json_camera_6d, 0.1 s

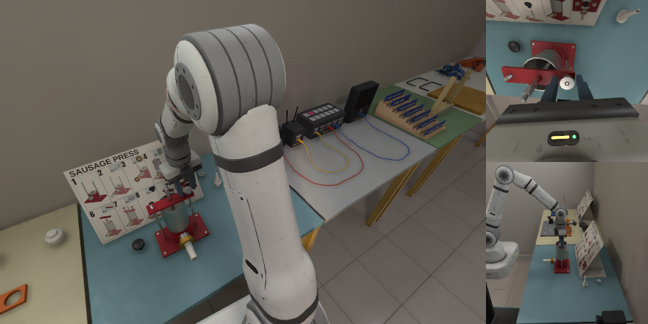R -181 85 725, 0 74 67, 75 -44 49, 36. Base. Camera 775, 0 -74 -67
{"arm": {"position": [-0.181, 0.085, 0.725], "rotation": [-0.657, -0.508, 0.556, 0.754, -0.439, 0.489], "gripper": 0.036}, "base": [0.000, 0.000, 0.000]}

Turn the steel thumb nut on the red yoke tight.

{"arm": {"position": [-0.192, 0.082, 0.730], "rotation": [-0.657, -0.508, 0.557, 0.753, -0.439, 0.489], "gripper": 0.036}, "base": [0.000, 0.000, 0.000]}
